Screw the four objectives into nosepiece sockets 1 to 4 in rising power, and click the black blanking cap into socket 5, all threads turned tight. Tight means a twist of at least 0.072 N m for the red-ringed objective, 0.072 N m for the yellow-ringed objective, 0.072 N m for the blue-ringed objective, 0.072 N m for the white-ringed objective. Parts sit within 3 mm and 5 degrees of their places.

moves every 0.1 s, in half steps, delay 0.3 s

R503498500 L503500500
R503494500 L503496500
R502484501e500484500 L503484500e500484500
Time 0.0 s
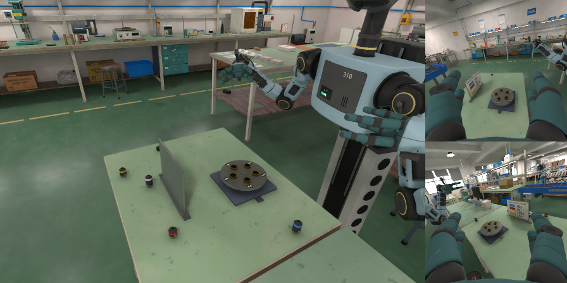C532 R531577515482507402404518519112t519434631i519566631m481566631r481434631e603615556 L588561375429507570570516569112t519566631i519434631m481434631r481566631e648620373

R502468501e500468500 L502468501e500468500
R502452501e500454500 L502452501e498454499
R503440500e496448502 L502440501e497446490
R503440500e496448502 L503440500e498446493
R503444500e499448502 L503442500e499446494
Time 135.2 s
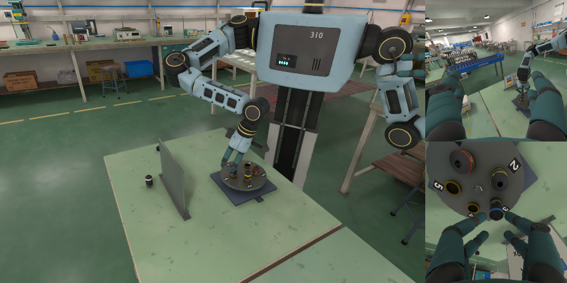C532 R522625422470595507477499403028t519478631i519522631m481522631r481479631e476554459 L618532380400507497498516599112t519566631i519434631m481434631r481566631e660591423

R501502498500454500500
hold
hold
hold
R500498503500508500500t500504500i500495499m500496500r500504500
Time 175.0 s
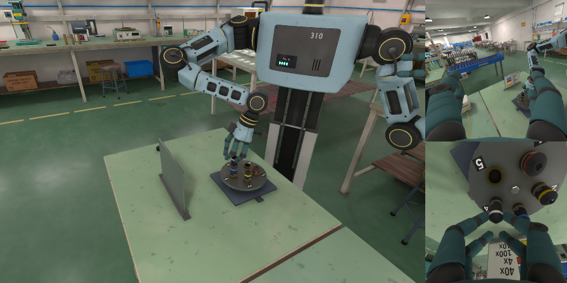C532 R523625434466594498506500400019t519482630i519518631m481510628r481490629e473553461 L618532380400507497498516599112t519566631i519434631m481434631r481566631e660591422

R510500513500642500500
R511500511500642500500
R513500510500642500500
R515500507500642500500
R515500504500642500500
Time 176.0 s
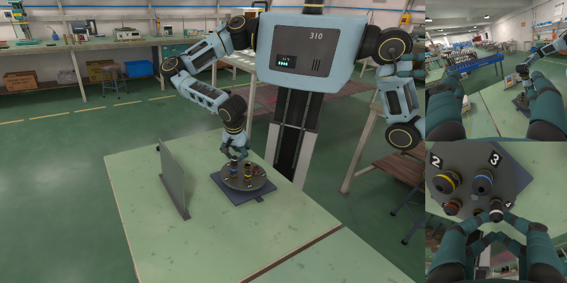C532 R529625437518594530415499553018t519483630i519518631m481506627r481494627e471563479 L617532380400507497498516599112t519566631i519434631m481434631r481566631e660591422

R505498491500642500500
R501498488498642499500
R499498489498642499500
R495498491498642499500
R493498492498636499500
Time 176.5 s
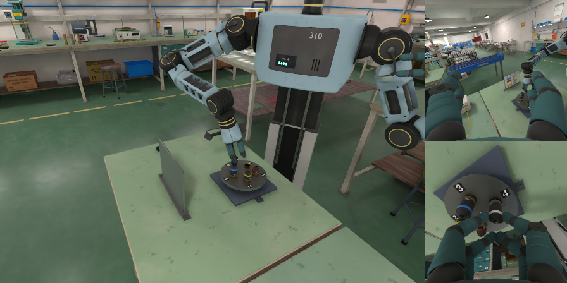C532 R530625434534594498509499600018t519482631i519516631m481506627r481494627e468561496 L617532380400507497498516599112t519566631i519434631m481434631r481566631e660591422

R495498494496596499500
hold
R501498498497514500500
Rt500509497i500487495m500497499r500503499
Rt500506498i500492497m500502501r500498501
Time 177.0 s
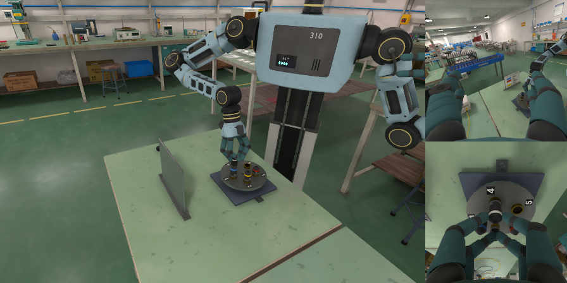C532 R529625431516594470589499545018t519482631i519516631m481506627r481494627e470564505 L618532380400507497498516599112t519566631i519434631m481434631r481566631e660591422

Rt500504499i500495499m500503501
R502498501500498500500t500501500i500498500m500501500r500499500
R503498502500492500500t500499500i500501500
R506496502500470500500t500497500i500502500m500501500r500498500
R508496503498442499500t500496500i500503500m500503500r500497500
R510494507500408500500
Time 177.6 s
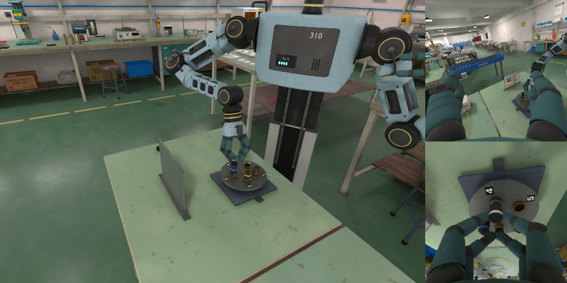C532 R528625431514594468592500539019t519482631i519517631m481508628r481492628e471565505 L617532380400507497498516599112t519566631i519434631m481434631r481566631e660591422

R509494512500384500500m500504500r500496500
R506494515500368500500t500501500i500501500m500508502r500492502
R506494515498364499500i500501500m500509503r500491503
R503496515498362499500m500508503r500492503
R501498516500362500500m500506502r500494502e504506430
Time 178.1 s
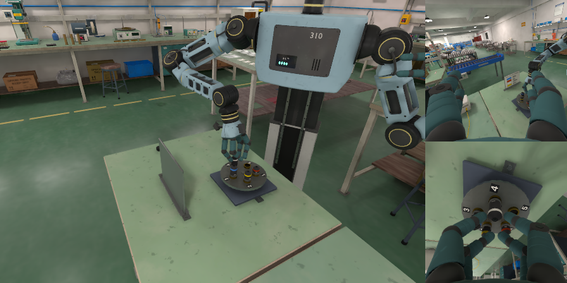C532 R530625432527594479563500578027t519477631i519521631m481511628r481489628e468562503 L617532380400507497498516599112t519566631i519434631m481434631r481566631e660591422

R498498516500362500500t499500500
R493498515500362500500i500501500
R492498514500362500500
R489498511500362500500r500499500
R488500509500362500500
